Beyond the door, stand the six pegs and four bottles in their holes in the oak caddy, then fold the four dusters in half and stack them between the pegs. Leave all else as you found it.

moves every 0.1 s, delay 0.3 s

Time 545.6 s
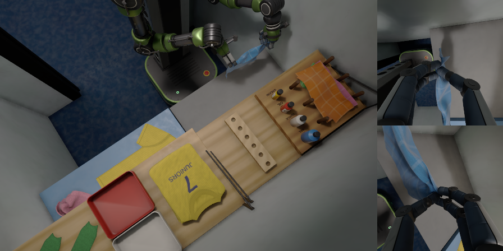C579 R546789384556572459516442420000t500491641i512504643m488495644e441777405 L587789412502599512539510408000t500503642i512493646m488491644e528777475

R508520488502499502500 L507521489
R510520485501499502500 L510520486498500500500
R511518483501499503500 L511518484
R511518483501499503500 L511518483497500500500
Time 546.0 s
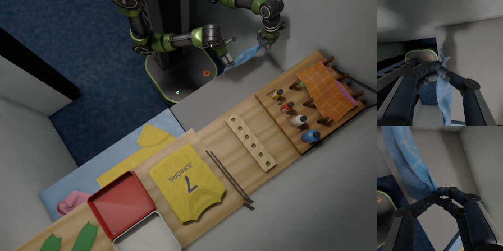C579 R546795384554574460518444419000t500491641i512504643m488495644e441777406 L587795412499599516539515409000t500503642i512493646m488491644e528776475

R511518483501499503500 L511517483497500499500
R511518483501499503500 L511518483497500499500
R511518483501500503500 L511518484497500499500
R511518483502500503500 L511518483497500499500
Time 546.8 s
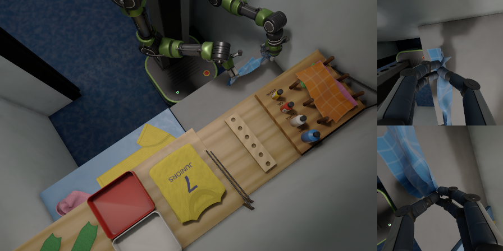C579 R553808373550579464523448418000t500491641i512504643m488495644e451777403 L594808401500599511539510408000t500503642i512493646m488491644e532777471

R511518483502500503500 L511518484497500498500
R511518483502500503500 L511518484497500499500
R511518483502500503500 L511518483497500499500
R511518483502499503500 L511519484497500499500
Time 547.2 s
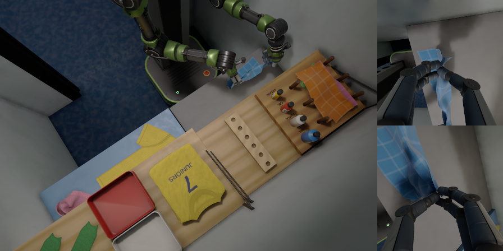C579 R558814367547581466526451417000t500491641i512504643m488495644e457776400 L598814396501600508539507408000t500503642i512493646m488491644e534777469

R511519484502499503500 L510519484497500499500
R510519484501499503500 L510519484497500499500
R510519484501500503500 L510519484497500499500
R511519483501500503500 L510519484497500498500
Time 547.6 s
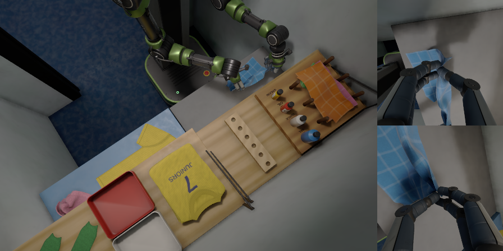C579 R562820361544584468528454416000t500491641i512504643m488495644e463775397 L602821390502600505539504408000t500503642i512493646m488491644e537777466

R511519483502500503500 L510519484497500498500
R511519483502499503500 L510519484
R510519484502499503500 L510519485498500499500
R510519484501499503500 L510519484498500499500
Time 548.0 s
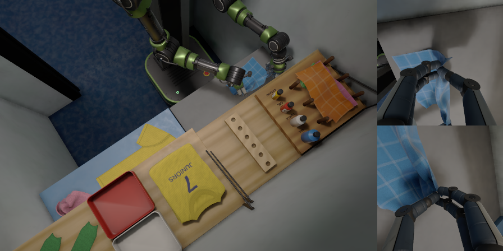C579 R565827356541586469530456415000t500491641i512504643m488495644e470773393 L606827384503600502539501408000t500503642i512493646m488491644e539777463

R510518484501499503500 L510519484
R511518483501499503500 L511519484
R511518484501499503500 L511518484
R509516486 L509515486
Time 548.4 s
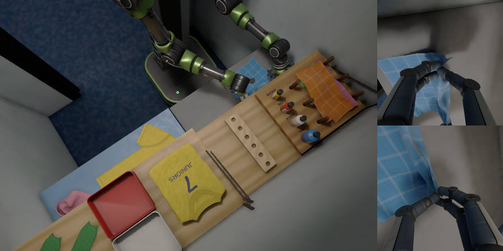C579 R569834350538588472532459415000t500491641i512504643m488495644e477770389 L610834379504600500539499408000t500503642i512493646m488491644e543776459

R506512490 L506512489
R503506494500500501500 L504506494
L501503498
hold
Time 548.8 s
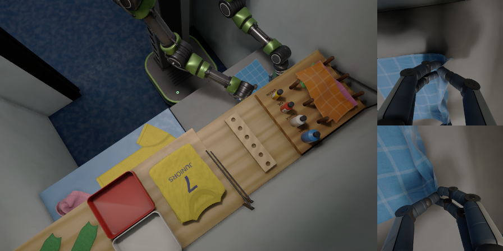C579 R573840345536589473534461415000t500491641i512504643m488495644e484766384 L614840374504600500539498408000t500503642i512493646m488491644e547775454

hold
hold
hold
Rt500510496i500495498m500492495 Lt500488494i500514494m500508497
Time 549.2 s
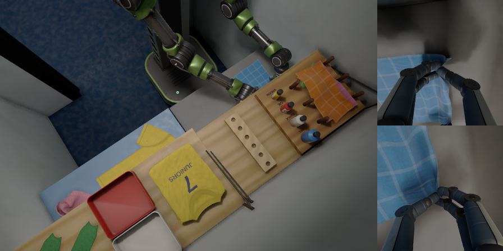C579 R574841344535590473535461415000t500491641i512504643m488495644e485765383 L614841373505600500539498408000t500503642i512493646m488491644e548775453

Rt500503499i500502500m500503499 Lt500499498i500504497m500501499
Rt500492503i500512503m500517502 Lt500513502i500491500m500491501
Rt500487504i500516504m500519502 Lt500520503i500485501m500486502
R499500500i500514503m500520502 Lt500521504i500484502
Rm500514502 Lt500511502i500490501
Rm500508501 Li500496500
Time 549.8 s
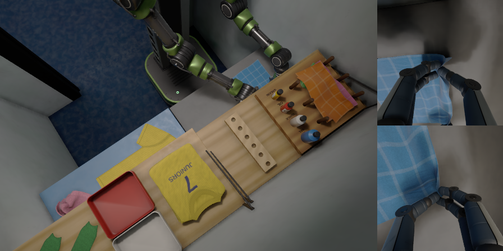C579 R574841344535590473535461415002t500488643i512510644m488504644e485765383 L614841373505600500539498408004t500509643i512489645m488487645e548775453

hold
hold
hold
R498496502498500498500t500493500i500506500m500507500 L499495501499500500500t500506500i500494500m500493500
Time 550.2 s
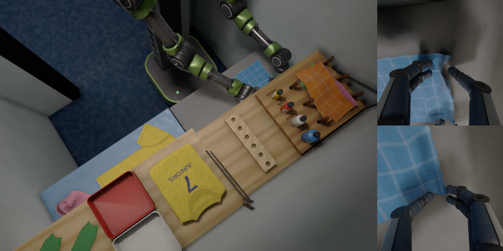C579 R574841344535590473535461415026t500478646i512521646m488520647e485765383 L614841373505600500539498408030t500524646i512477647m488478646e548775453

R497493503496500496500t500492500i500508500m500508500 L498491501498500499500
R496489505494500494500 L498486502m500495500
R495487507492500493500 L496483504497500498500
R494486510493500494500 L495483506
R493487514 L492485509
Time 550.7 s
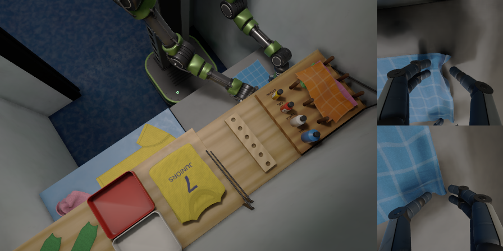C579 R573840344537588471534458416038t500472646i512527647m488527647e482767385 L614840373505600499539497408040t500529646i512472647m488472646e547775454

R492489517499500500500 L490489511500499500500
R491491520502499503500 L488492513500499501500
R490493522504499505500 L487494514500498501500
R490493523505499505500 L486495516501499502500
